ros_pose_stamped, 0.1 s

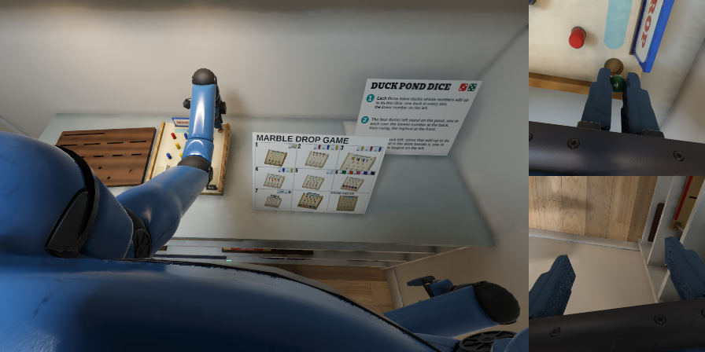R 235 -438 27, 0 0 -100, 82 58 0, 94. L 649 395 103, 12 3 -99, 96 27 12, 16. Base. Camera 94 20 776, 48 15 -87, 30 -95 0
right_pose: {position: {x: 0.2355, y: -0.4377, z: 0.0270}, orientation: {x: -0.460, y: -0.888, z: -0.001, w: 0.000}}
right_gripper: {position: 0.0940}
left_pose: {position: {x: 0.6485, y: 0.3955, z: 0.1034}, orientation: {x: 0.604, y: 0.795, z: 0.048, w: 0.037}}
left_gripper: {position: 0.0158}
base: {forward: 0.0000, left: 0.0000, turn_left: 0.000}

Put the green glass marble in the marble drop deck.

left_pose: {position: {x: 0.6492, y: 0.3956, z: 0.0911}, orientation: {x: 0.604, y: 0.795, z: 0.048, w: 0.037}}
left_gripper: {position: 0.0000}
base: {forward: 0.0001, left: -0.0002, turn_left: 0.000}
